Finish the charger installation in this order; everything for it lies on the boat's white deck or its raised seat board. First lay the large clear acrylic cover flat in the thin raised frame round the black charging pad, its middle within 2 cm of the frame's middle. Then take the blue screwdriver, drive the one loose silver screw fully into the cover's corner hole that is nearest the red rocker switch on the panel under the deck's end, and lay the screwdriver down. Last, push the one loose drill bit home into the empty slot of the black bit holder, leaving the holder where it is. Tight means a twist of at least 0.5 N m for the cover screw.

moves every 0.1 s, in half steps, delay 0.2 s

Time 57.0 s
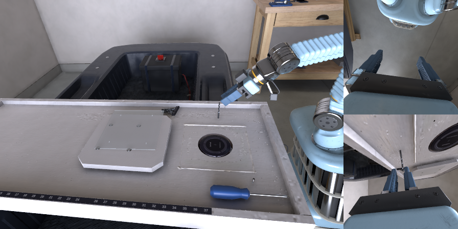C536 R538611419431571517477500403021e656571427 L698588380500600500599500488094e754571419

hold
hold
R496496501
R488498499e482500512
R480500499e472498522
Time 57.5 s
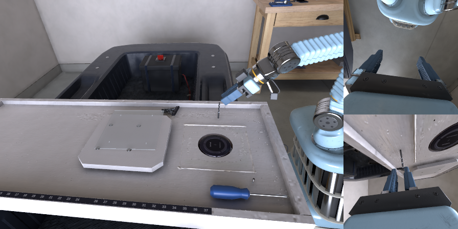C536 R537611419431571517477500403021e656571428 L698588380500600500599500488094e754571419

R475502500e467500525
R479506501e472500520
R487510501e480500515
R493510502e486500513
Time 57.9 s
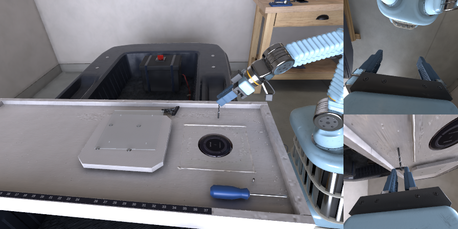C536 R532612419431571517477500403021e650571432 L698588380500600500599500488094e753571419

R497506503e491500512
hold
hold
R502496500
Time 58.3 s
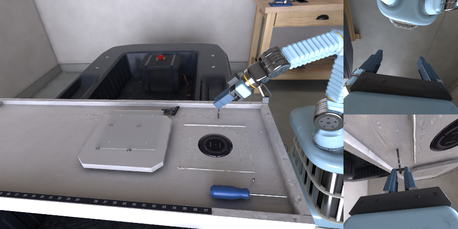C536 R531614419431571516477500403021e648571434 L698588380500600500599500488094e754571419

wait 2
R501496502500500500497
hold
R501496502500500500497
hold
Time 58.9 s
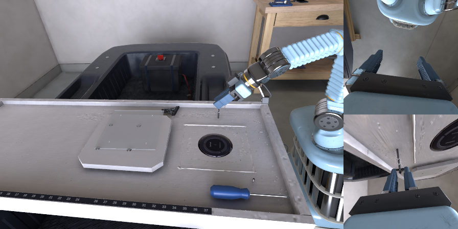C536 R531614419431571517477500403018e648571434 L698588380500600500599500488094e754571419

R502496500500500500497
hold
R501496502500500502497
hold
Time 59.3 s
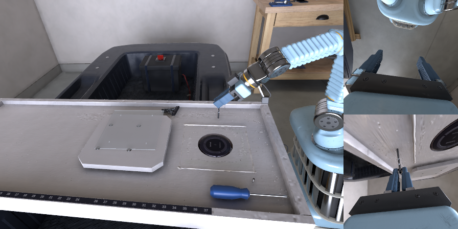C536 R531614419431571517477500403012e647571434 L698588380500600500599500488094e754571419

R502496500500500500497
R502496500
hold
hold
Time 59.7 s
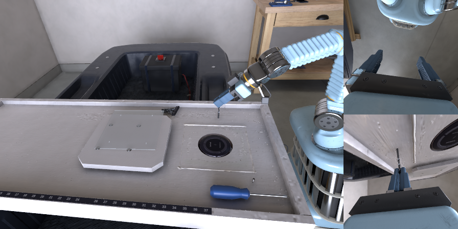C536 R531614419431571517477500403005e648571434 L698588380500600500599500488094e754571419

hold
R502496500500500500508
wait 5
R497498503498500493500e479502519
R490500506496500484500e453506538
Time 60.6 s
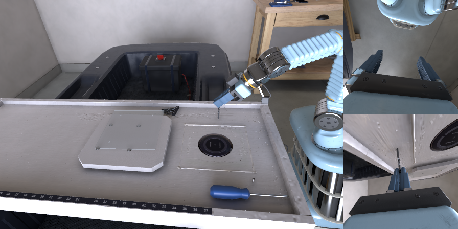C536 R531614419431571517477500403005e647571434 L698588380500600500599500488094e754571419

R479502509493500478500e428512550
R473504510494500476500e415520549
R471508509495500480500
R470512511497500489500
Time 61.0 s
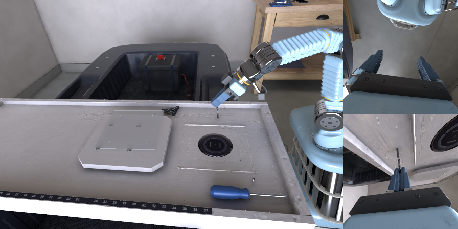C536 R527615420442580514477500403005e635573443 L698588380500600500599500488094e754571419

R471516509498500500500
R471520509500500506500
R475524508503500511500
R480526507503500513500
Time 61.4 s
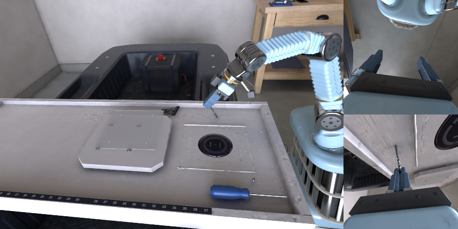C536 R521618421444582513476500403006e626577447 L698588380500600500599500488094e754570419

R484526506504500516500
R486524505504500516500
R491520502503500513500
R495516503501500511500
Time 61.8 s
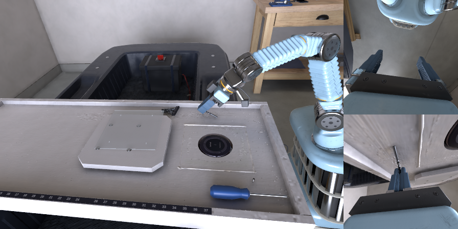C536 R517624422437576516476500403005e627576446 L698588380500600500599500488094e754571419

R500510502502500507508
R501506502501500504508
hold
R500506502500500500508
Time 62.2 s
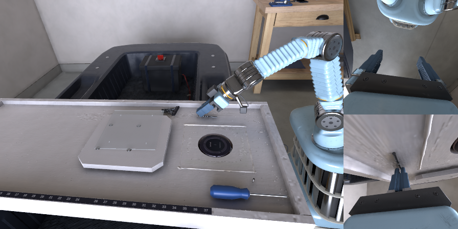C536 R516626422432572517476500403002e628576446 L698588380500600500599500488094e754570419

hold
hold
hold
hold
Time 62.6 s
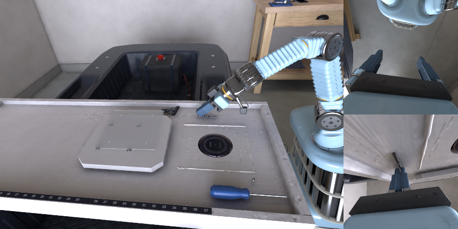C536 R516626423432571517476500403002e628576446 L698588380500600500599500488094e753570419

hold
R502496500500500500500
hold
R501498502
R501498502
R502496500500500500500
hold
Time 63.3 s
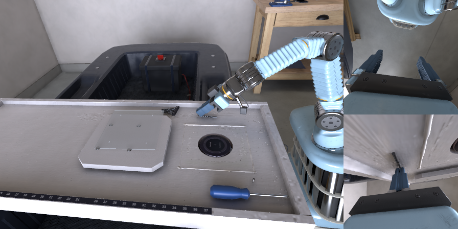C536 R516626422432571517476500403000e628576446 L698588380500600500599500488094e754571419

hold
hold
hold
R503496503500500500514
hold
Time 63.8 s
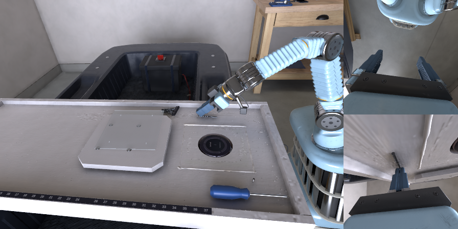C536 R516626422432571517476500403000e628576446 L698588380500600500599500488094e754571419

R501496502
hold
hold
hold
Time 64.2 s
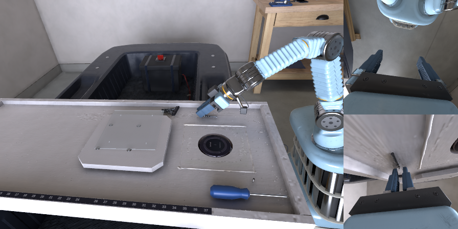C536 R516626422432571517476501403014e628576446 L698588380500600500599500488094e754571419

R501492502498500500500
R501484502499500498503
R496466499504496501500
R489452495512490503508
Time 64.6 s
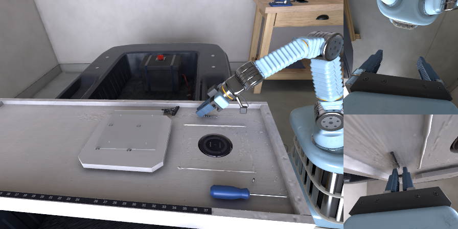C536 R516625423432572517476500403017e628576446 L698588380500600500599500488094e754571419

R472452487523480508500
R455460480534472513509
R445466474545464518500
R441468471549460519510
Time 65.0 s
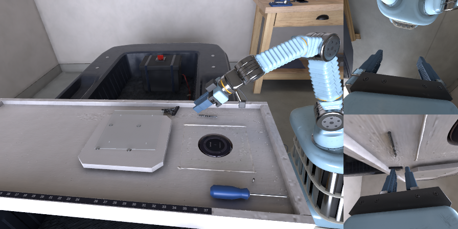C536 R510617420427566518489514402034e624578447 L698588380500600500599500488094e754571419

R440468468551458519500
R438470468551458519510
R440470466549460519500
R440470466551460519510
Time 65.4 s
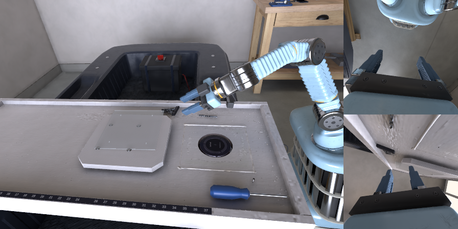C536 R498611413415550515512547413054e615583448 L698588380500600500599500488094e754570419

R441470464551458519500
R441470464551458519510e458536504
R443470465551458519500
R442472467551458519510
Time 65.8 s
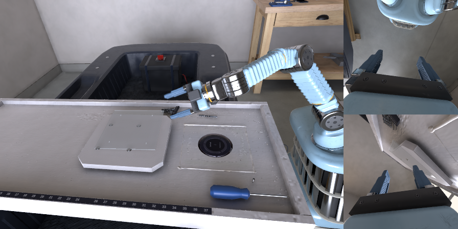C536 R485606406406535505526576441074e606589448 L698588380500600500599500488094e754571419

R443472463549458519500
R443472463549458519508
R449478464545460518500
R456486470539464516500
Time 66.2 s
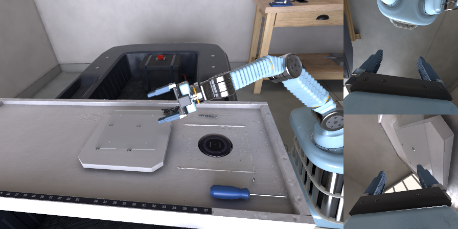C536 R473602398404525487527594480092e597599447 L698588380500600500599500488094e754571419

R470506482528476511500
R482522489516486508500
R495524497
R500520502
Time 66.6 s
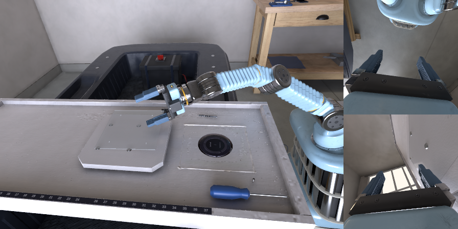C536 R466603393406521475521598505092e591607445 L698588380500600500599500488094e754571419

R503508503
hold
hold
R502496500
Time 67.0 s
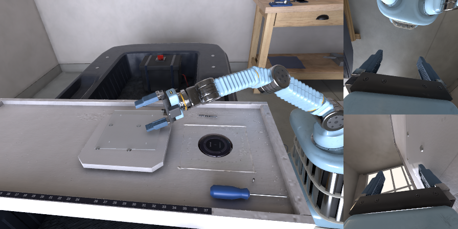C536 R466606393406521474520598505092e591607446 L698588380500600500599500488094e754571419

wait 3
R504498501
R504502501
R502504500
R501504502
R501506502
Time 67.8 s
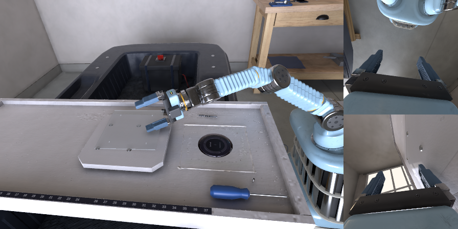C536 R466607393406521474520598505092e591607446 L698588380500600500599500488094e754571419

R503506503
R504506501
R502496500
R502494500500500498503
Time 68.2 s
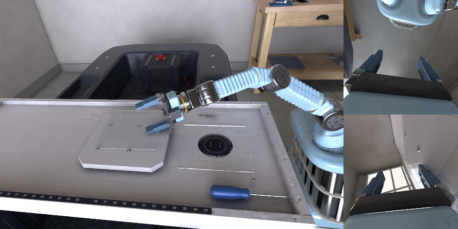C536 R466609393406520474519598505092e591606446 L698588380500600500599500488094e754571419

hold
hold
hold
hold
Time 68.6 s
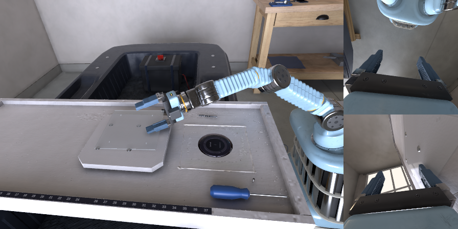C536 R466608393406521474520598506094e591607446 L698588380500600500599500488094e754571419

hold
R501500502
R501502502
hold
R502502500
R506504501
R508504500
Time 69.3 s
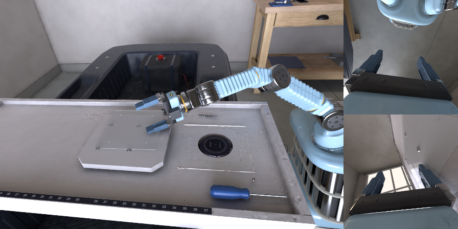C536 R466608393406520474520598505093e591607446 L698588380500600500599500488094e754571419

R515504500
R521504499
R525504500
R525504500
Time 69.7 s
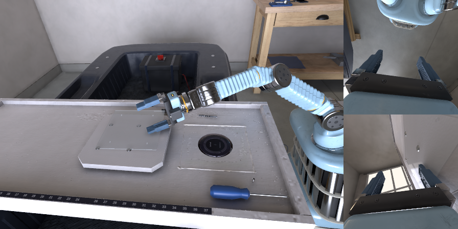C536 R468609393405520474519598505093e593604447 L698588380500600500599500488094e754571419

R525506500
R527506501
R527506501
R527506501
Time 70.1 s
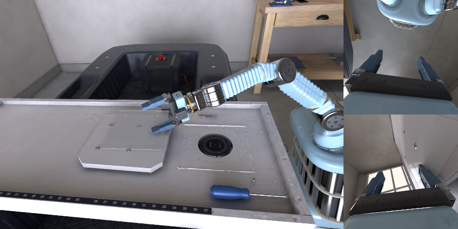C536 R472609392405519474519598505093e597599448 L698588380500600500599500488094e754571419

R525506498
R525506498
R525506500
R526506503
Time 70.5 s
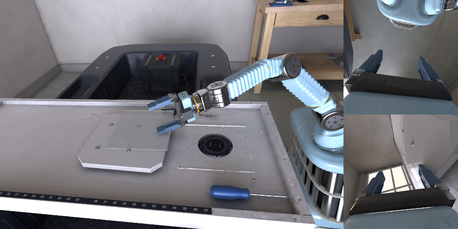C536 R476609392405519474519598505092e601595449 L698588380500600500599500488094e754571419

R522506502
R518506501
hold
hold
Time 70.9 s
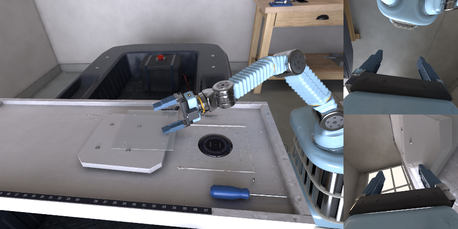C536 R481609392405519474519598505092e604592450 L698588380500600500599500488094e754571419

hold
R503494503500500498500
R507494504500502498500
R521490507501512496500
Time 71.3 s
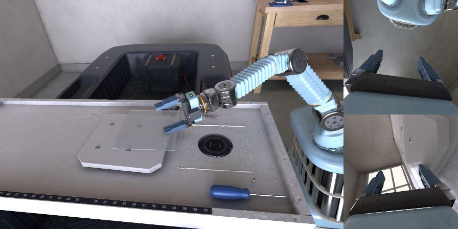C536 R481609391405519474519598505093e604592450 L698588380500600500599500488094e754571419

R536488511500522498500
R550486515500532498500
R557490519500538500500
R555496518500538500500
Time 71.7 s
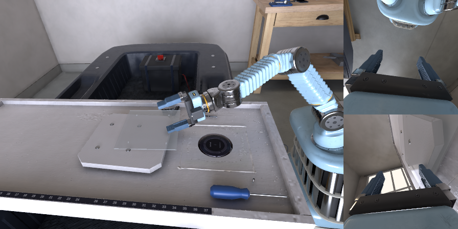C536 R486607393404521484520598504094e609587448 L698588380500600500599500488094e754571419

R547504516500532500500
R530516512500520498500
R515526506
R505526503500504500500
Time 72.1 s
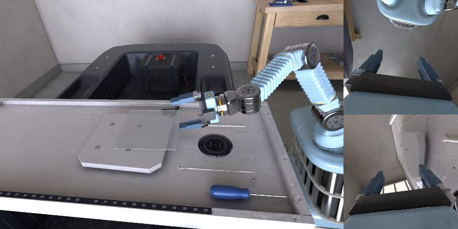C536 R496608396402521507521598499094e612585445 L698588380500600500599500488094e754571419

R503520503
hold
hold
hold
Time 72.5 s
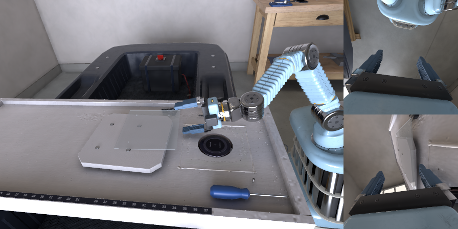C536 R497613397403521509521598498094e611586445 L698588380500600500599500488094e754571419

R502496500
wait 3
R493496504500498502500
R484496506500496502500
R478498507
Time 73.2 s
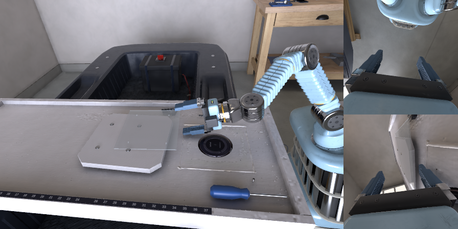C536 R496613397403521509521598499094e611586445 L698588380500600500599500488094e754571419

R476496506
R474496506
R474496504
R479496503
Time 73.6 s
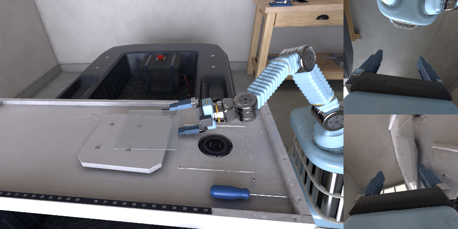C536 R491613398402521508521598499094e608588445 L698588380500600500599500488094e754571419

R485496502
R493494502500500502500
hold
hold
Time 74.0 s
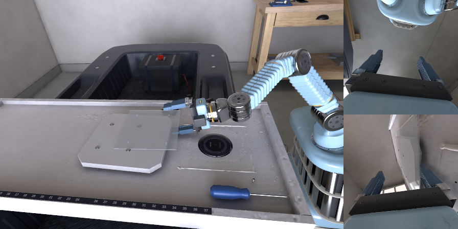C536 R487614398402520508520598499094e605591445 L698588380500600500599500488094e754571419

R501496502500500500494
hold
hold
hold
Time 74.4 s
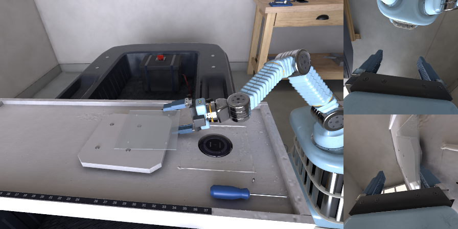C536 R487614398402520508520598499088e605591445 L698588380500600500599500488094e754571419

R502496500500500500485
hold
hold
hold
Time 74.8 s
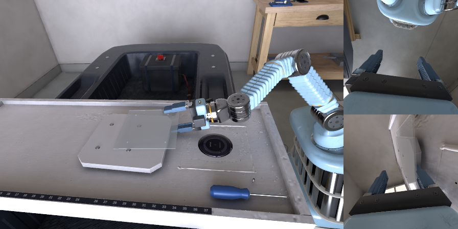C536 R487614398402520508520598499073e605591445 L698588380500600500599500488094e754571419

R501494502500500502485
Re494504507
hold
hold
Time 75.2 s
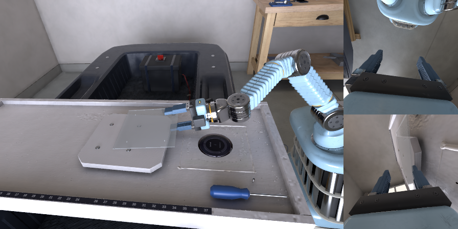C536 R487613398402520508520598498058e605591445 L698588380500600500599500488094e754570419

hold
R502496500500500500484
hold
hold
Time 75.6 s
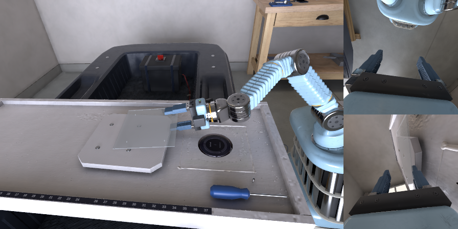C536 R487614398402520508520598499044e605591445 L698588380500600500599500488094e754570419

hold
R501496502500500500485
hold
hold
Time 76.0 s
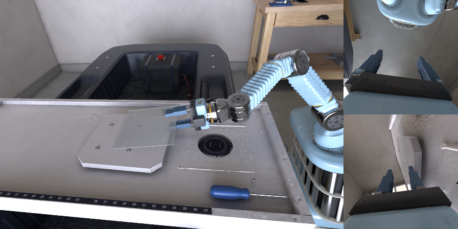C536 R487614398402520508520598499029e605591445 L698588380500600500599500488094e754570419

hold
R504496501500500500485
hold
hold
hold
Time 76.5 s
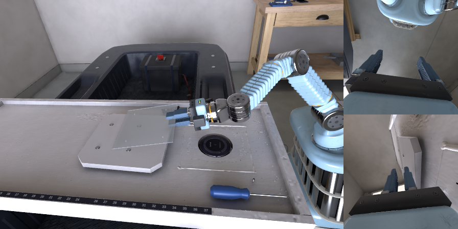C536 R487614398402520508520598499013e605591445 L698588380500600500599500488094e754570419

R501494502500500500487
hold
hold
hold
